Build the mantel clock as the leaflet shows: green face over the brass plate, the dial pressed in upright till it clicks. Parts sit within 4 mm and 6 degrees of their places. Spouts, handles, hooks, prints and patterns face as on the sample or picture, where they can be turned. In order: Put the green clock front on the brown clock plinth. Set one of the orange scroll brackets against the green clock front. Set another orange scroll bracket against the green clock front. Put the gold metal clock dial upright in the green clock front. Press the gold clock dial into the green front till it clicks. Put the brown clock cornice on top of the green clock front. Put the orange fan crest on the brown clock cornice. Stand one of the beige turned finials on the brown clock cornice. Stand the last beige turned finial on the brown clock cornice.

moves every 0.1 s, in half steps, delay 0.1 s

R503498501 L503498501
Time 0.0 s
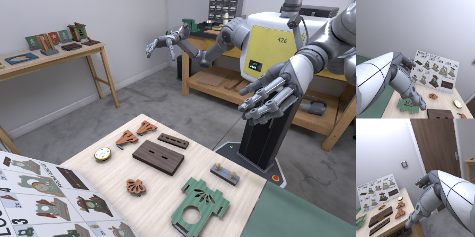C538 R479574475500548413405473485104t509490633i525612635m507613635r489613631e547616570 L537553337421561509523516596104t509510633i525388635m506387635r489387631e645559307

R503492501 L503494501
R503480501e497482499 L503480501e500484500
R502462499e497464499 L502462499e500466500
R502448499e496452499 L503448501e500452500
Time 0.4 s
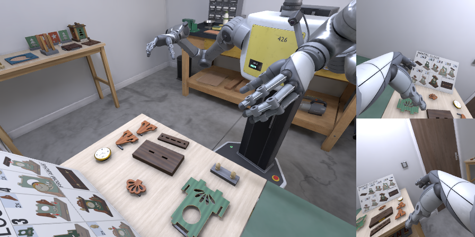C538 R478570475500548413405473485104t509490633i525612635m507613635r489613631e547612570 L537549337421561509523515596104t509510633i525388635m506387635r489387631e645556307

R503444501e492448503 L504446501e497450499
R503446501e494450502 L503448501e497452499
R503454501e500456500 L502454499e500456500
R502466499e509464495 L503466501e503464501
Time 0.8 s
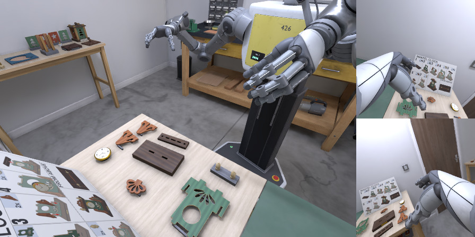C538 R479560475500549413405473485104t509490633i525612635m507613635r489613631e546602570 L537539337421561509523515596104t509510633i525388635m506387635r489387631e645545307

L503484501e501480502
hold
R503500501
L502496499
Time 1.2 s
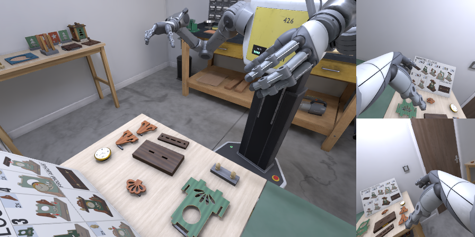C538 R479558475500548413405473485104t509490633i525612635m507613635r489613631e547599570 L537537337421561509523515596104t509510633i525388635m506387635r489387631e645543307

hold
hold
B505507500
R503498501 B513519500
B522533500
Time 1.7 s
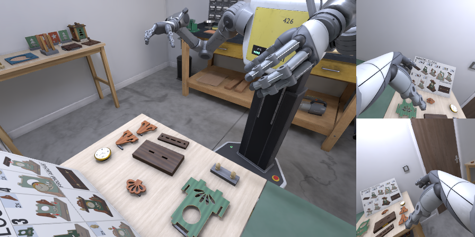C538 R479558475500548412405473485104t509490633i525612635m507613635r489613631e547599566 L537536336421561509523516596104t509510633i525388635m506387635r489387631e646543303

B528543500
B531548500
B531548500
B528543500
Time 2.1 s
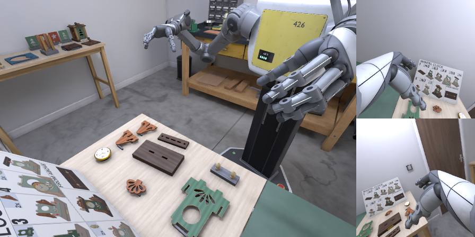C538 R481558451500549413405473485104t509490633i525612635m507613635r489613631e549599544 L539538312421561509523515596104t509510633i525388635m506387635r489387631e648543281

B522534500
B513520500
hold
hold
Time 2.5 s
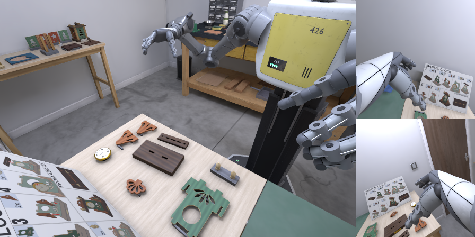C538 R482558436500549413405473485104t509490633i525612635m507613635r489613631e551599532 L541537298421561509523515596104t509510633i525388635m506387635r489387631e649543269

hold
hold
hold
hold
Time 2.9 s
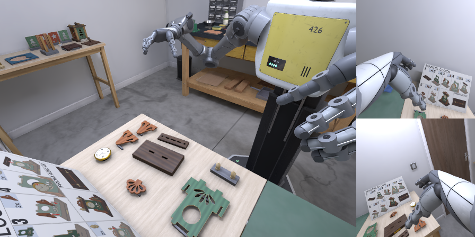C538 R482558439500548412405473485104t509490633i525612635m507613635r489613631e550599532 L540537300421561509523516596104t509510633i525388635m506387635r489387631e649543270

hold
hold
hold
hold
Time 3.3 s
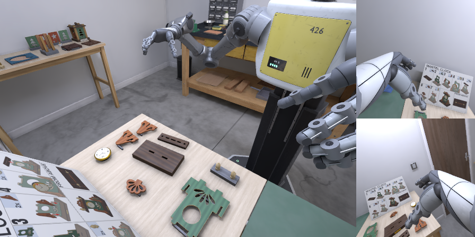C538 R482558438500548413405473485104t509490633i525612635m507613635r489613631e551599532 L540537300421561509523515596104t509510633i525388635m506387635r489387631e649543270

R502500495499500496500t500501500i500499500m500499500r500499500
R502500489495502491500t501504501i500496501m500495500r500496500
R504500480490504484500t500507502m500497500r500496500
R503502472486506479500t500518503i500490502m500494500r500497500
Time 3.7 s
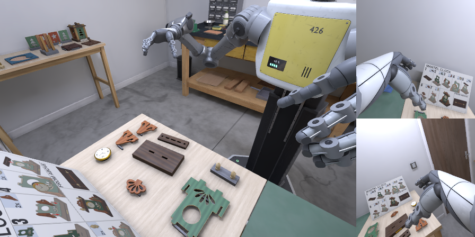C538 R482558437501546411404477487101t509493634i525610636m507610635r489611631e549600532 L540537299421561509523515596104t509510633i525388635m506387635r489387631e649543270

R504504463484506472500t500501500i500499500m500499500
R505506458483508468500t499506501i500497501m500497501
R506506456482510466500t499491498i500504499m500501500
R506508456486510465500i500502499
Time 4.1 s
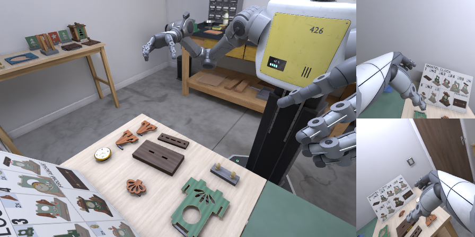C538 R482559428505535406400496493090t510500636i525606637m506607636r489609631e544601528 L540537300421561509523515596104t509510633i525388635m506387635r489387631e649543270

R505508454488510464500
R505510454489510463500
R505510454492510465500
R506512456494512464500e446506460
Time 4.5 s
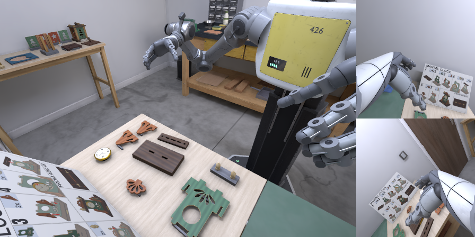C538 R483561419506525403402522500098t509494634i525608635m506608635r489609631e535602522 L540537300421561509523515596104t509510633i525388635m506387635r489387631e649543270

R506512456496512463500
R507512453498512463500
R509512452500512462500
R509516452500514464500
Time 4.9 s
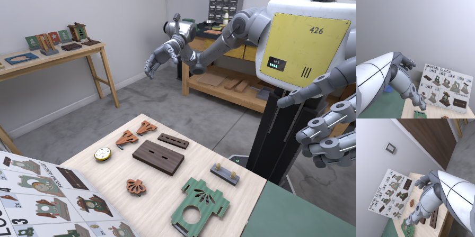C538 R484564409503520402412547507098t509494634i525608635m506608635r489609631e523603513 L540537299421561509523515596104t509510633i525388635m506387635r489387631e649543270

R507516453502514463500
R507516453505514465500
R509516452507514464500e436490425
R509516452509514465500e440488424
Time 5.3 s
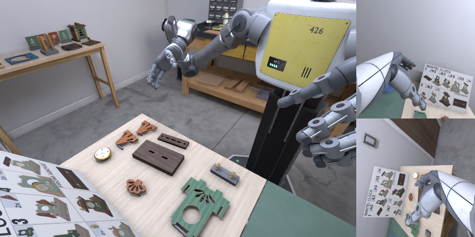C538 R485567399498522402428568516098t509494634i525608635m506608635r489609631e511601500 L540537299421561509523515596104t509510633i525388635m506387635r489387631e649543270

R509516452509514465500e436468437
R509518452511516464500e432448456
R510518454512516466500e432438462
R510518454512516468500e435436459
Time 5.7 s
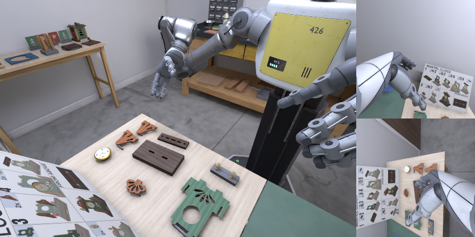C538 R486572388494529404450582528098t509494634i525608635m506608635r489609631e498593489 L540537299421561509523515596104t509510633i525388635m506387635r489387631e649543270

R510520454514518468500e439438453
R510520454514520468500e448442446
R510518454515520469500e453444444
R511520454515518469500e459446442
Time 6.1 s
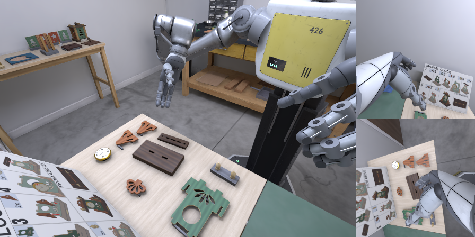C538 R488577379489540409474587541098t509494634i525608635m506608635r489609631e487581479 L540537299421561509523515596104t509510633i525388635m506387635r489387631e649543270

R512520456515520469500e465448440
R510520456515520471500e469452441
R510520456518522473500e472452438
R510520456518522473500e477452438
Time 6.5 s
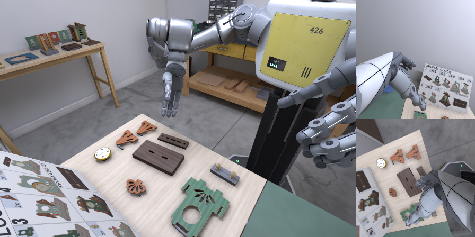C538 R489582369485552416500585553098t509494634i525608635m506608635r489609631e480570467 L540537299421561509523515596104t509510633i525388635m506387635r489387631e649543270

R511520458516522473500e482454441
R511520458516524473500e485458444
R509520459517526475500e490466440
R511520458517526475500e499484435
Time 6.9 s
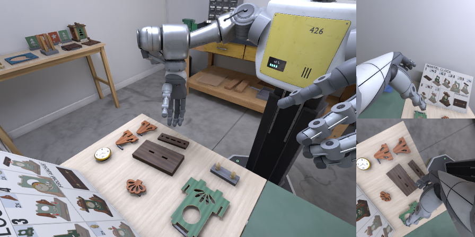C538 R491587361482565426525575561098t509494634i525608635m506608635r489609631e477561454 L540537299421561509523515596104t509510633i525388635m506387635r489387631e649543270

R512520460516526478500e501484436
R511520458516526478500e504488437
R510520461516528478500
R510522461516528480500
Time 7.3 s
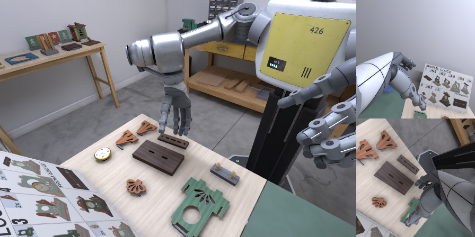C538 R493592352481577439549561562098t509494634i525608635m506608635r489609631e478559442 L540537299421561509523515596104t509510633i525388635m506387635r489387631e649543270

R510520463514528480500
R512520462514530480500
R510520463515530482500
R510520463513532483500
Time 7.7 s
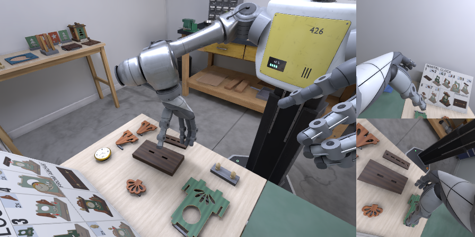C538 R495597344482586452570546556098t509494634i525608635m506608635r489609631e481562430 L540537299421561509523515596104t509510633i525388635m506387635r489387631e649543270

R511520464513532483500
R511520464513532483500
R511518464512532485500
R511518464512534485500
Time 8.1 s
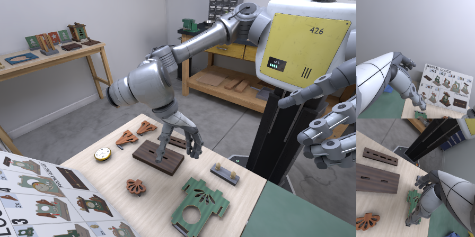C538 R497602336484593466586530542098t509494634i525608635m506608635r489609631e486564420 L540537299421561509523515596104t509510633i525388635m506387635r489387631e649543270

R510518467510534486500
R510518467510534486500
R510516469508536487500
R510516469509536489500
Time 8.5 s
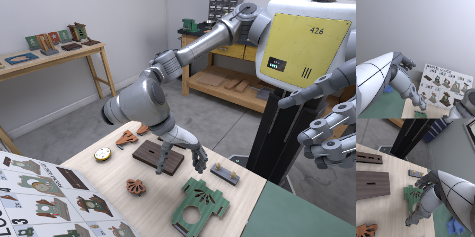C538 R499607329487597478596518521098t509494634i525608635m506608635r489609631e490566413 L540537299421561509523515596104t509510633i525388635m506387635r489387631e649543270

R510518469509536489500
R510518469509536489500
R510516469507536489500
R511516471507536491500
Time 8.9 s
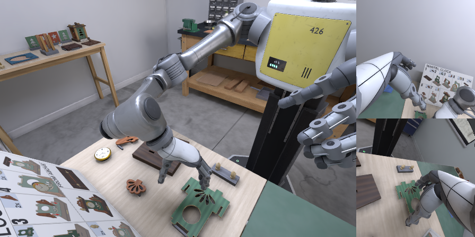C538 R501611322491599488600509496098t509494634i525608635m506608635r489609631e494568407 L540537299421561509523515596104t509510633i525388635m506387635r489387631e649543270

R511516471506538492500
R511514471504538492500
R512514473504538492500
R510512475504536494500
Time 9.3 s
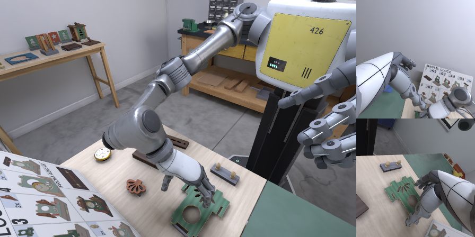C538 R504614316495600495595503470098t509494634i525608635m506608635r489609631e497570405 L540537299421561509523515596104t509510633i525388635m506387635r489387631e649543270

R507508485501522497500
R503500497499508498500
R501498504
hold
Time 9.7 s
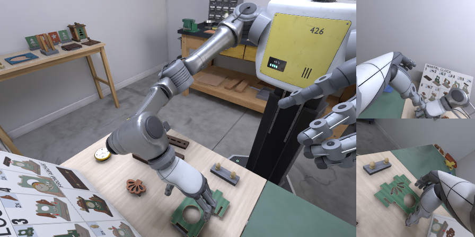C538 R505616313497600498590502457098t509494634i525608635m506608635r489609631e498571404 L540537299421561509523515596104t509510633i525388635m506387635r489387631e649543270

hold
hold
R502496506
hold
hold
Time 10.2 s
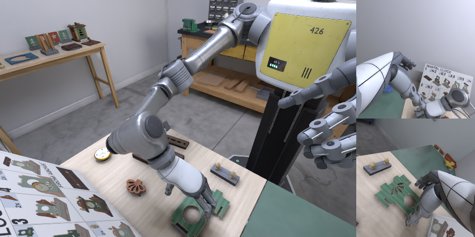C538 R505616313497600497590502457098t509494634i525608635m506608635r489609631e498571405 L540537299421561509523515596104t509510633i525388635m506387635r489387631e649543270

hold
R504504492501514497500
R509512482503528497500
R510518480503532497500
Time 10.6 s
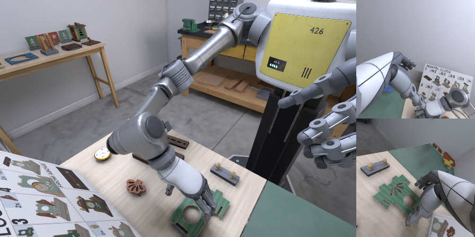C538 R506617311498600499586501449098t509494634i525608635m506608635r489609631e498572404 L540537299421561509523515596104t509510633i525388635m506387635r489387631e649543270

R507520485503526497500
R506518492501516497500
R503512497
hold
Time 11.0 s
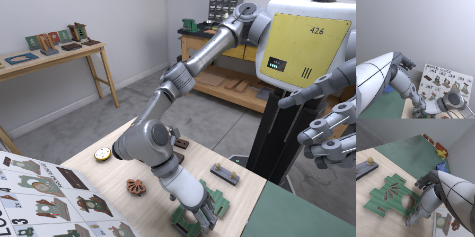C538 R507621308500600501579501438098t509494634i525608635m506608635r489609631e500574404 L540537299421561509523515596104t509510633i525388635m506387635r489387631e649543270

hold
R501498504
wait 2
R501500504
R501504504
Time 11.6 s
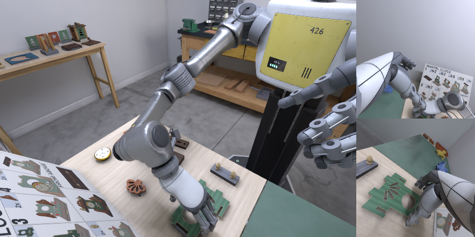C538 R507621308500600500579500438098t509494634i525608635m506608635r489609631e500574404 L540537299421561509523515596104t509510633i525388635m506387635r489387631e649543270

R501512504
R501516502
R501518502
R501518504
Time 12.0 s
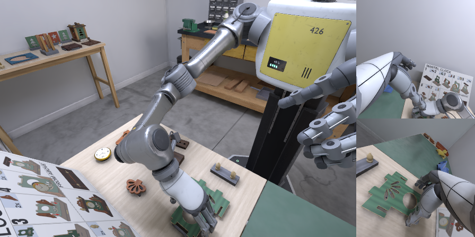C538 R507625308500600501579500438098t509494634i525608635m506608635r489609631e501575404 L540537299421561509523515596104t509510633i525388635m506387635r489387631e649543270

R501518504
R501516504
R501510504
R501508504
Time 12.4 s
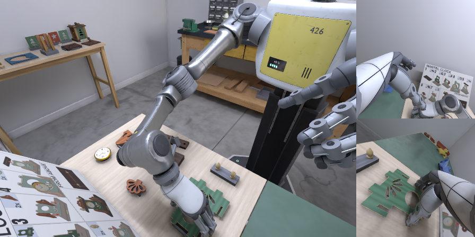C538 R507628309500600501579500438098t509494634i525608635m506608635r489609631e501577404 L540537299421561509523515596104t509510633i525388635m506387635r489387631e649543270

R501504502
R501502502
hold
hold
R501500504t500501500i500498500m500498500r500498500
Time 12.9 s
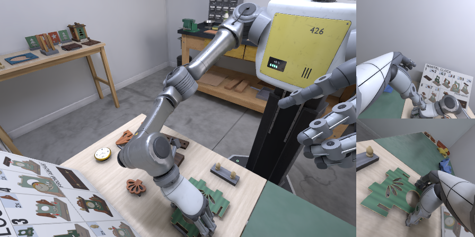C538 R507629308500600500579500438098t509494634i525608635m506608635r489609631e502577404 L540537299421561509523515596104t509510633i525388635m506387635r489387631e649543270

Rt501504500i500495500m500495500r500495500
Rt501507500i500492500m500492500r500492500
R501496502t502509500i500490500m500490500r500490500
Rt502510500i500490500m500489500r500489500
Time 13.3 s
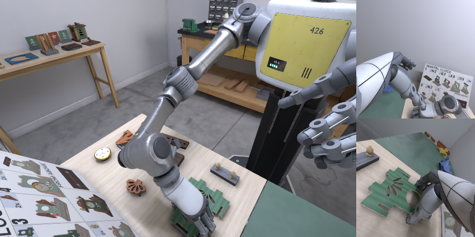C538 R507630308500600500579500438083t510501634i525600635m506600635r489600631e502577404 L540537299421561509523515596104t509510633i525388635m506387635r489387631e649543270

R501496504t500498500i500501500m500499500r500495500
Rt501518501i499493501m500498500r500498500
Rt502537498i499484500m500494499r500497500
Rt504551492i499474498m500488498r500494500
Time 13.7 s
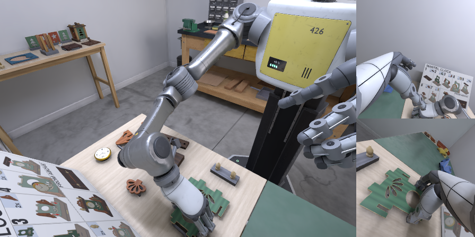C538 R507630308500600500579500438080t511502634i525598636m506598635r489598631e502577404 L540537299421561509523515596104t509510633i525388635m506387635r489387631e649543270

Rt503548493i499473498m500486499
Rt503548492i498472498m500485499
R501496504t502536488i498474495m500482498r500494500
R499492504498502501500t495473504i501512501m500500501r500494500e505506496
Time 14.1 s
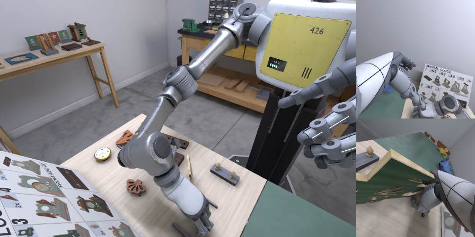C538 R507629308500600501579501438010t519549627i523569633m506581634r489591631e502577404 L540537299421561509523515596104t509510633i525388635m506387635r489387631e649543270

R498482507496500501500t493461507i502522502m500508501r500499500e500504506
R501484508496500501500t493460506i502526503m500515502r500504500
Rt497483501i501511501
Rt499496500
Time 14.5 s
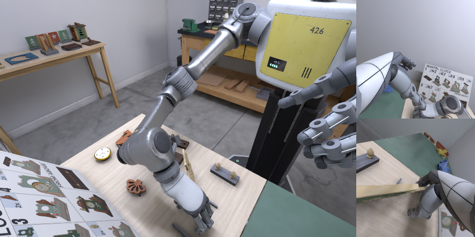C538 R507627309499600498578500438066t512509634i525592636m507591635r489591631e501578406 L540537299421561509523515596104t509510633i525388635m506387635r489387631e649543270

Ri500499500
hold
Rt500501500
hold
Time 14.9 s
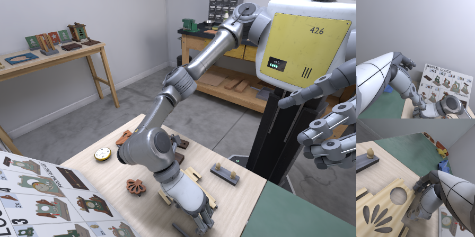C538 R507627309499600499579500438065t512510634i525591636m507592635r489592631e501578405 L540537299421561509523515596104t509510633i525388635m506387635r489387631e649543270

hold
hold
hold
hold
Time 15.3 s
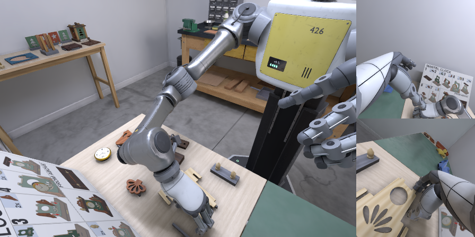C538 R507627309499600499578500438065t512510634i525591636m507592635r489592631e501578405 L540537299421561509523515596104t509510633i525388635m506387635r489387631e649543270

hold
hold
R501492502t500498500i500502500m500502500r500502500
R501486502
R501478502
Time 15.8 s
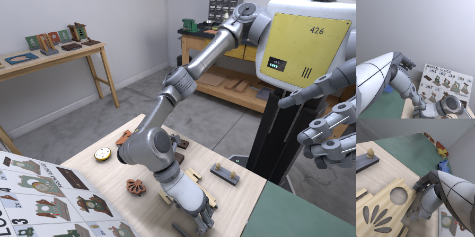C538 R507626309499600499579500438067t512510634i525592636m507593635r489593631e501578405 L540537299421561509523515596104t509510633i525388635m506387635r489387631e649543270

R501474502
R500476500
R502482499
hold
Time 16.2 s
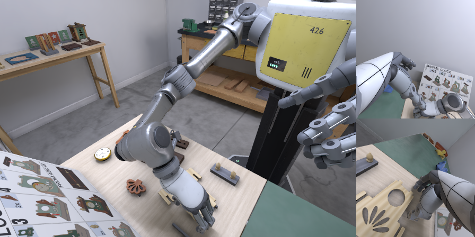C538 R507622308499600499578500438068t512509634i525593636m507593635r489594631e500576405 L540537299421561509523515596104t509510633i525388635m506387635r489387631e649543270

hold
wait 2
Rt500498500i499503500m500495498r500499500
Rt499492501i496509501m499479489r499483496
Rt498486500i494515500m499459468r499458477
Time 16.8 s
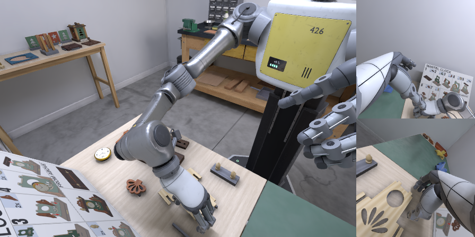C538 R507622308499600499578500438069t512508634i525595636m506590634r489593631e500576405 L540537299421561509523515596104t509510633i525388635m506387635r489387631e649543270

Rt497485499i493515498m500461452r500455456
Rt499489498m501478459r502469451
Ri497503499r502490467
Rm501499492r501498486
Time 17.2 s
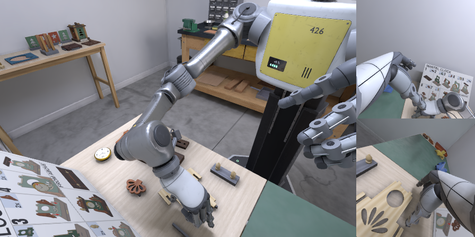C538 R507622308499600499578500438072t509491633i517611635m506547584r489543583e500576405 L540537299421561509523515596104t509510633i525388635m506387635r489387631e649543270

Rr500500494
R499496504t501505501i500499500m500500499r500500496 L499500504t500498501i500502501m500502500r500502500
R493494509t501508501i500495501 L496504508497502497500t500497501i500504501m500501500r500505500
R482490517499500503500t502511501i500492501 L489512512495504493500t500488503i500507502m500504501
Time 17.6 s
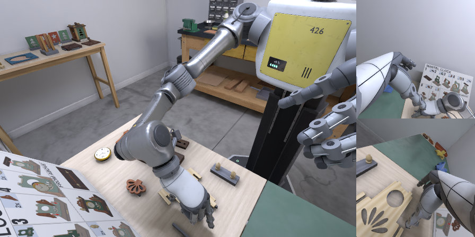C538 R507621308499600499578500438070t509493633i516611635m507547580r489543572e500575405 L540537299421561509523515596104t509509633i525389635m506388635r489388631e648543270

R466486529499498504500t502511500i500490500 L477526521492508488500t500498500i500498499m500501500r500501500
R449482543499498504500t502511499i500490500 L467540528490512482500i500498499m500503500r500501500
R432480553500498506500t502510495i500490498 L459554533486516477500t499492501i499500500m500503500
R424480560500496506500t503510492i500490495 L454566537484518472500t500502499i500494498m500501500r500501500
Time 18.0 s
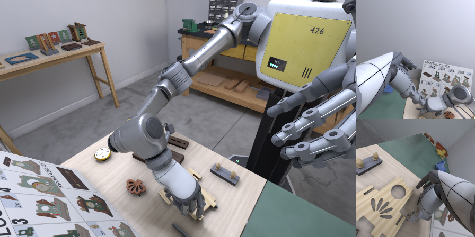C538 R498619315496600498579502439049t512507633i517598635m507547580r489543572e494574412 L535544303428569510531518593095t510505634i524396637m506391635r489391631e640544270

R419484564500496506500t503510490i500490492 L454572537483518470500i501496498
R419490564501496508500t502510493i500490490 L455576535483516470500t499494501i501498500m500503500
R419496564501496508500t502510496i500490493 L459580533486516471500t500502499i501494498m500500499
R417500565501496508500i500491497 L459584533485516469500i500497498
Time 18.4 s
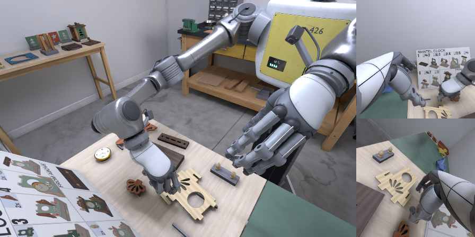C538 R481616327490600498581506441029t515520623i517583625m507547580r489543572e488571421 L526561310446584509547521586090t510501635i525395637m506393636r489392631e626547271

R417508565501498508500t499502502m500500499r500501499 L460590531487516469500m500498500e431530522
R420512564501498508500t498491503i500499500m501500500 L460592531487516469500e434532523
R430516556501498508500t499494500i500499500m500499500 L461596528487516469500t500501500e438532523
R442514546500498506500t500499498m500500501 L465596527487514469500
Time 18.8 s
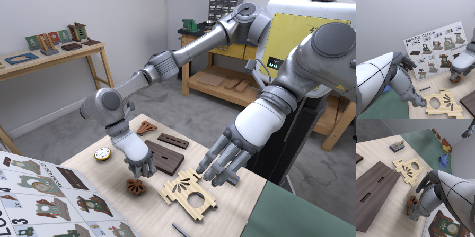C538 R464618340485599497581511443027t514519625i517577624m507547580r489544571e484569429 L518580316467594506560516578097t510505633i525393635m506392635r489392631e613553276

R459510533501498504500t501504498r500500501 L466600524490514470500
R476504521501498504500t501504499 L467600522490514470500
R493500509t501505500 L471600521492512471500
R499500504t500508498i501492497m500500499r500500499 L474598517493512473500e449536537
